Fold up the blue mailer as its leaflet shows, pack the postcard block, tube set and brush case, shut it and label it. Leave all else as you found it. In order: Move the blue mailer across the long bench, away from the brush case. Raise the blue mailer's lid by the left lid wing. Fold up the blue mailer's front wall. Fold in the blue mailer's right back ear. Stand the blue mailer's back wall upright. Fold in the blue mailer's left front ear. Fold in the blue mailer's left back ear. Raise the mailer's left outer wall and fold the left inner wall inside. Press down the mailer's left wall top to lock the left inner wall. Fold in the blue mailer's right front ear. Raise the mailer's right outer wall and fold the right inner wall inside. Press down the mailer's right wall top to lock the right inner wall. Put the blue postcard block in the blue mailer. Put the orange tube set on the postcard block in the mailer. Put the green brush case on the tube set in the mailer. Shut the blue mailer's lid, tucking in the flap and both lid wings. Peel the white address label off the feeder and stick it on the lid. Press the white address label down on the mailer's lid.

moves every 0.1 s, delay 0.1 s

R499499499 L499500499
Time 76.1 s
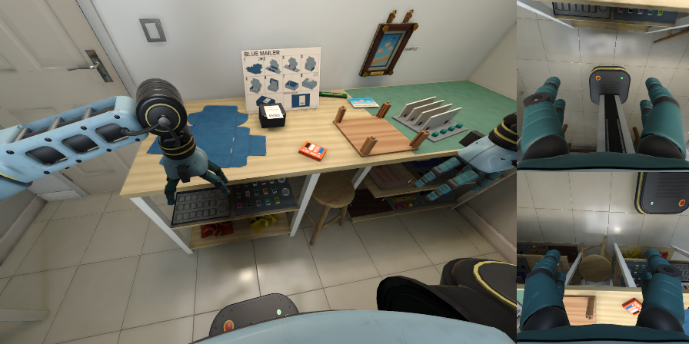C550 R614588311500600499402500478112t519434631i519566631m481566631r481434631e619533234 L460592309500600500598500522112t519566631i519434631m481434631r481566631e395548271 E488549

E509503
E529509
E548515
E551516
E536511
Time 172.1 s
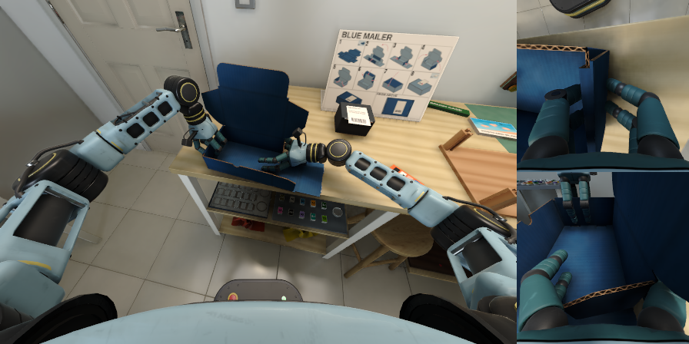C553 R507612351411533533535500594095t519444631i519556631m481557631r481444631e602587273 L459613352519598495406520529004t519510627i519490628m481488627r481509628e407569292 E500553

R497496495502503499500r500511502 L500500496i500527484m500521489r500475486
R497497490502507498500i500499500r500506501 L499500492500502499500t500488495i500528483m500522488r500474485
R498499487502510497500r500502501 L499500489t500487494i500528482m500523487r500473484
R499500486501513497500i500499501r500499500 L498500488500503499500t500486493i500529480m500524485r500472482
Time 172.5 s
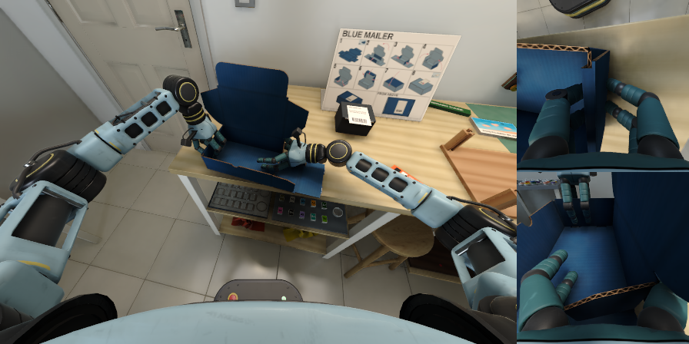C554 R506611349413533535537500593096t519444631i519557630m481557631r481453633e603586271 L459613351519598494407520529003t519510628i519490629m481489627r481508628e406569290 E500553

R499500486501514498500r500497500 L498500488499503500500
R498499485501514499500r500496499 L498501488499503500500t500485492i500531478m500526483r500471481
R497498484501514499500r500495499 L498500488
R497498484501515499500r500495499 L498500488500502500500
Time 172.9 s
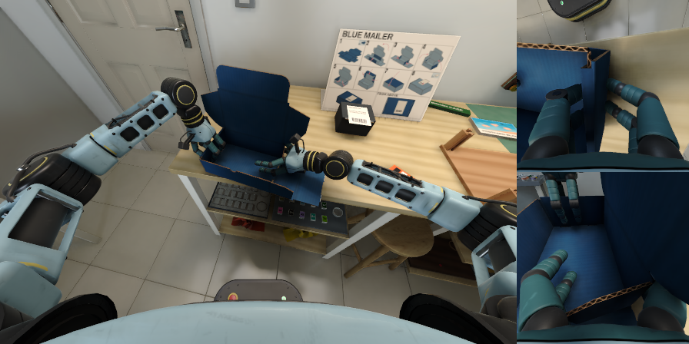C553 R506611346420536548551498586095t519444631i519556631m481557631r481451633e608580270 L458613348519598494407520532003t519510627i519490629m481489628r481508628e404570289 E500553

R499498486502515499500r500495499e493534477 L498500488500502499500
R500498489502512499500r500495499 L498500490500502499500m500527482
R501498492501508499500 L498500492
R500499494r500497499 L499500495
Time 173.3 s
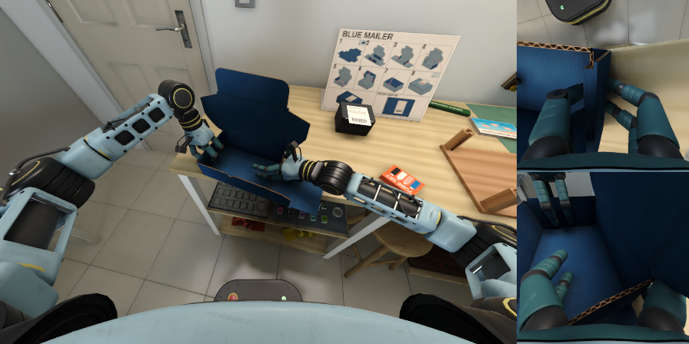C553 R506611341428536560563497578095t519444631i519556631m481557631r481445632e607589263 L457613344519598493408520534003t518510627i519491629m481488628r481508628e401570287 E500553

Rr500499500
R500500498
Rr500501500
hold
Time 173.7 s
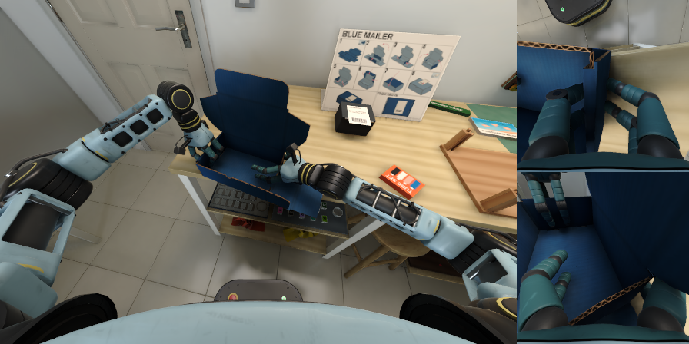C553 R506611340430536562565496576095t519444631i519556631m481557631r481444631e606591261 L457613343519598493408521535003t518510627i519491629m481488628r481507628e401571287 E500553

hold
L500500498500501500500
hold
R501500498 Lt500485493i500531477m500528482
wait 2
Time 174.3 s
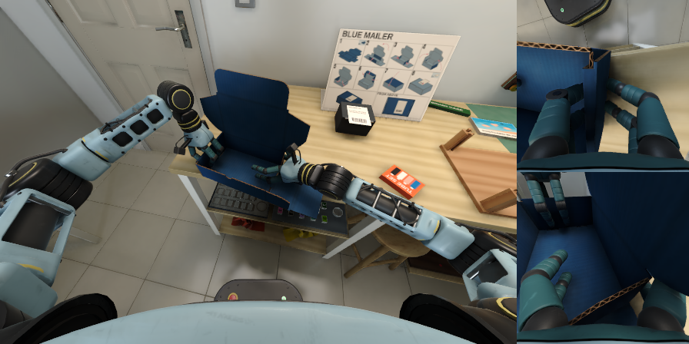C553 R506611339430536562565496576095t519444631i519556631m481557631r481444631e607591261 L457613343519598493409520535003t518510627i519491629m481488628r481508628e401571287 E500553

R500499499
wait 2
R500500495500503501500
R500500492500506501500 L500500499500500501500t500489495i500525484m500522487r500478487
R501505492500506501500 L500498499502501505500t500496499i500509496m500508497r500492497
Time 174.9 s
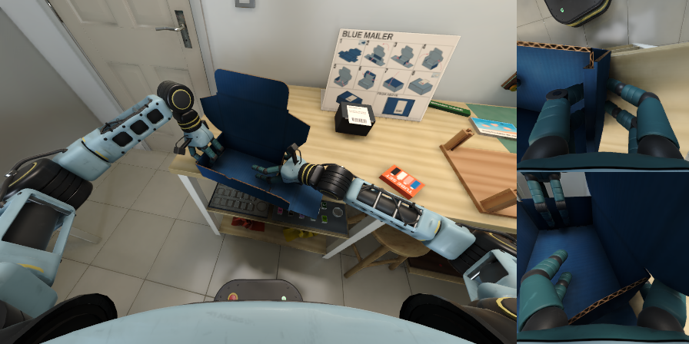C553 R506611339431536562565496575095t519444631i519556631m481557631r481444631e607591261 L457613343519598493409520535003t518510628i519491628m481488628r481508628e401571287 E500553

R501509495500504501500 L501497499504502510500t500501500i500499500m500499500r500501500
R501510498 L502495499506502514500t500503500i500497500m500497500r500503500
L503494500507503516500t500504500i500496500m500496500r500504500
L503494500507503517500
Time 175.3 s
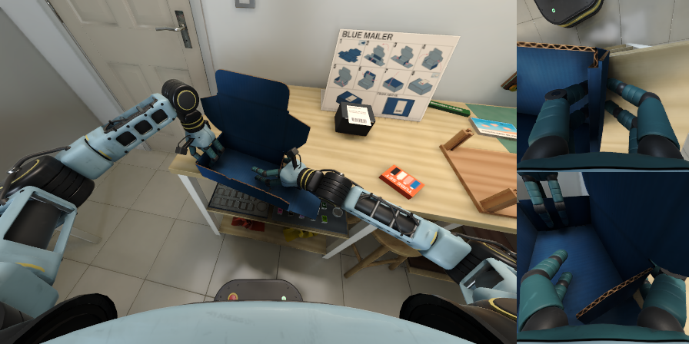C553 R506612338433535566570498572095t519444631i519556631m481557631r481445631e605595258 L457612343510599496408511537008t518512628i519488629m481486628r481510628e402569288 E500553

L503493501507503516500m500500499
L502489500t500502500i500496500m500500501r500504500
R500506499r500498500 L500483500t500503501i500496501m500498501r500505501
L499478500500500500500t500503502i500496501m500497502r500505502
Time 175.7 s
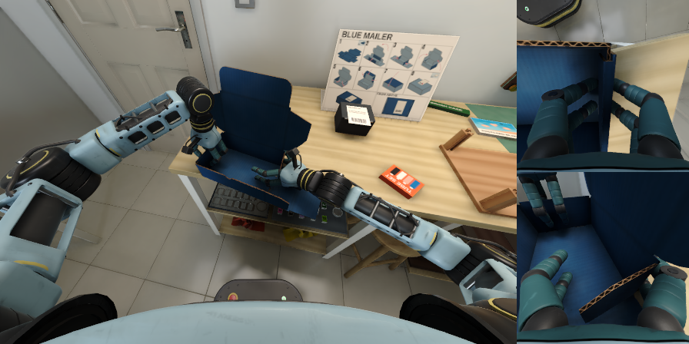C553 R506612338433534566570500572095t519444631i519556631m481557631r481445631e605595258 L458610344493600504409492540014t518515628i519485629m481484628r481513628e406567291 E500553

L499475500499500497500t500501503i500501502m500499503r500500503e499488502
L499471500497500495500m500500502r500499502e498483502
L500469500496500492500t500497501i500503501m500502501r500497501e495480500
Rr500497500 L501473500494500488500t500495500i500505500m500504500r500495500e495485499
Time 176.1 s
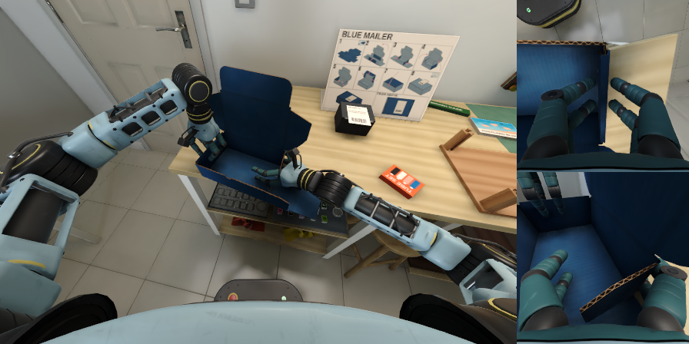C553 R506612338433534565570500572095t519444631i519556631m481557631r481445631e605595257 L457602344494600503409493540018t518517631i519483631m481482631r481516631e405563292 E500553

L502480500493500484500t500495500i500505500m500505500r500495500e494494497
L502487500491500480500t500495500i500505500r500495500e493500496
L502492500491500479500t500495500i500505500m500504500r500495500
L502496500490500478500t500495500i500505500m500504500r500495500
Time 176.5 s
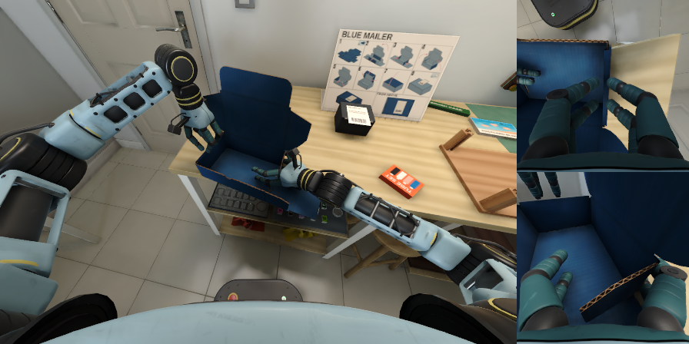C553 R506612338433534565570500572095t519444631i519556631m481557631r481445631e605595257 L458595344510599496409511540007t518512631i519488631m481486631r481511631e403560291 E500553

Rr500496500 L502498500490500478500t500495500i500505500m500504500r500495500
L501500500490500478500t500495500i500505500m500504500r500496500
Rr500496499 L500501500491500478500m500505500r500497500
L499503500491500478500m500505500
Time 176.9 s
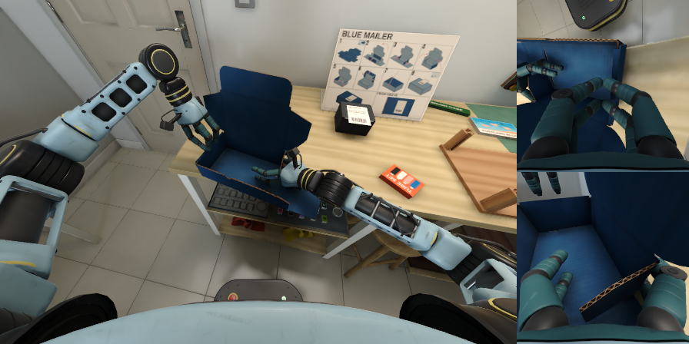C553 R506612338433534565570500572095t519444631i519556631m481557631r481445632e605595257 L460593344531594486414534538000t518507631i519493631m481490631r481506631e402563290 E500553

L498504500490500478500t500497499i500504498m500502499r500497499
Rr500495499 L499504500490500478500t500495498i500507497m500504498r500494498
L499504500491500479500
L499507499493500485500i500507497
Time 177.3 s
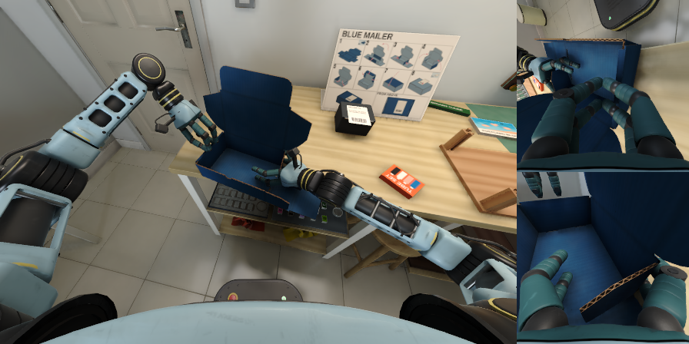C553 R506612338433535565570500572095t519444631i519556631m481557631r481445631e605595257 L460594343556579475428561532000t518506632i519493632m481492631r481505632e401567288 E500553

L500509499
Rr500495499 L500511499
L500512499t500497498i500506497
L500513500t500494497i500512495m500510496r500490495
